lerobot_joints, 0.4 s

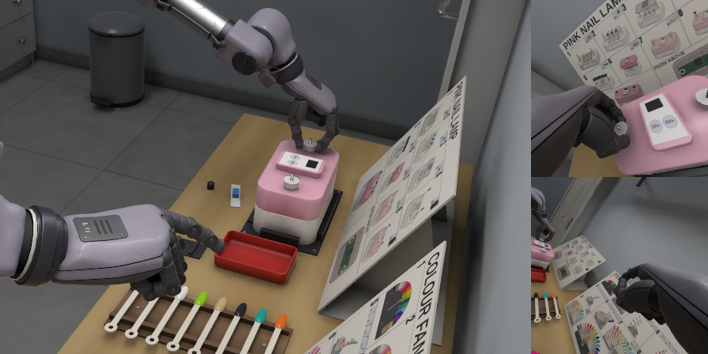R joints -34 23 127 66 -38 -53, 329 -200 293, 35 33 -88, 64 60 48, 0, tips 32 78 95, 26 110 122, 5 41 64, -11 37 59, -27 36 54. L joints -21 24 84 11 -29 23, 328 458 115, -1 -1 -100, -97 -25 1, 18, tips 15 -30 124, 22 -64 125, 5 -63 125, -12 -42 56, -28 -40 51. Torso joints 700. Base. Camera 537 -690 759, -20 82 -53, 95 30 10
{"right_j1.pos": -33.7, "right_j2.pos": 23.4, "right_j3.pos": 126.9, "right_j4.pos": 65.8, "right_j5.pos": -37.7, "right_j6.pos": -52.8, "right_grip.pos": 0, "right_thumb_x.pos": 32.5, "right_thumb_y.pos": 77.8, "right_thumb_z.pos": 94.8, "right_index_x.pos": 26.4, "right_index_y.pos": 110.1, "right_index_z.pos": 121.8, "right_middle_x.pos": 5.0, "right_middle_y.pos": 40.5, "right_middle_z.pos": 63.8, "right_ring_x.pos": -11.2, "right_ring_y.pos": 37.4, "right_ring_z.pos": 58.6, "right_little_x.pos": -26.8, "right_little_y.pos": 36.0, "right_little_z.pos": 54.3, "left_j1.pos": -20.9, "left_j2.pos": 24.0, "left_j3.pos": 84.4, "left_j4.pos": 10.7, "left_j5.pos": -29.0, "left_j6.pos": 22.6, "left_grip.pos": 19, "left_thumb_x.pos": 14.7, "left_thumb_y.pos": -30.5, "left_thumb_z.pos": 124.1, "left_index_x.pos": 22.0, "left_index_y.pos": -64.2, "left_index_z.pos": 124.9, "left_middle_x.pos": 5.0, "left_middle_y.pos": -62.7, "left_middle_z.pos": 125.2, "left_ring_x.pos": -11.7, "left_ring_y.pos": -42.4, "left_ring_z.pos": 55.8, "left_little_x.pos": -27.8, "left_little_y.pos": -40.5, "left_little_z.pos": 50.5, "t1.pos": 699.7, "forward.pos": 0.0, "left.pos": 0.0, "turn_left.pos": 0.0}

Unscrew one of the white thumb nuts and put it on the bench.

{"right_j1.pos": -33.6, "right_j2.pos": 23.4, "right_j3.pos": 126.9, "right_j4.pos": 65.8, "right_j5.pos": -37.8, "right_j6.pos": -52.8, "right_grip.pos": 0, "right_thumb_x.pos": 32.4, "right_thumb_y.pos": 78.6, "right_thumb_z.pos": 94.7, "right_index_x.pos": 26.7, "right_index_y.pos": 110.2, "right_index_z.pos": 121.7, "right_middle_x.pos": 5.0, "right_middle_y.pos": 40.5, "right_middle_z.pos": 63.7, "right_ring_x.pos": -11.1, "right_ring_y.pos": 37.2, "right_ring_z.pos": 58.4, "right_little_x.pos": -26.7, "right_little_y.pos": 36.0, "right_little_z.pos": 54.2, "left_j1.pos": -15.1, "left_j2.pos": 14.1, "left_j3.pos": 79.7, "left_j4.pos": -25.0, "left_j5.pos": -49.8, "left_j6.pos": 77.4, "left_grip.pos": 4, "left_thumb_x.pos": 18.3, "left_thumb_y.pos": -58.1, "left_thumb_z.pos": 113.0, "left_index_x.pos": 21.0, "left_index_y.pos": -50.2, "left_index_z.pos": 120.1, "left_middle_x.pos": 5.0, "left_middle_y.pos": -48.9, "left_middle_z.pos": 119.3, "left_ring_x.pos": -11.6, "left_ring_y.pos": -42.4, "left_ring_z.pos": 55.6, "left_little_x.pos": -27.4, "left_little_y.pos": -39.7, "left_little_z.pos": 51.1, "t1.pos": 699.8, "forward.pos": -0.1, "left.pos": 0.1, "turn_left.pos": 0.0}
